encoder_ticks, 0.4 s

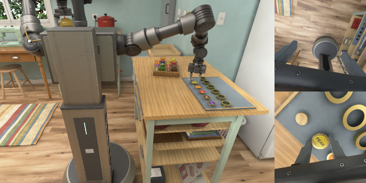R joints 34 121 -73 108 -50 14 -71, 159 -694 871, 0 0 -100, -38 -93 0, 43. L joints 145 16 -133 83 -77 54 142, 536 236 1181, 0 0 -100, 0 -100 0, 110. Torso joints 663. Base. Camera -893 -234 1390, 87 -5 -49, -6 -100 1
2440,3420,1217,3279,1478,2205,1243,43,3698,2225,532,2988,1170,2667,3667,110,663,0,0,2048

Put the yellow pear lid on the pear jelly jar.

2387,3437,1372,3280,1394,2260,1288,41,3696,2223,531,2985,1170,2668,3666,110,663,0,0,2048
